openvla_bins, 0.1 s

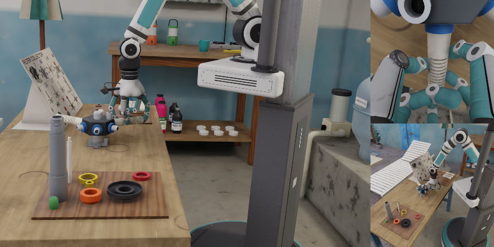R -197 -13 1545, -3 96 28, 27 -26 93, 57, tips 0 -18 144, 39 -9 147, 15 24 148, -37 51 146, 20 7 93. Base. Camera 482, 6 -96 -27

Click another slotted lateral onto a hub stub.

127 128 127 128 128 128 71 128 130 128 126 126 127 128 125 126 130 125 128 128 128 128 128 128 128
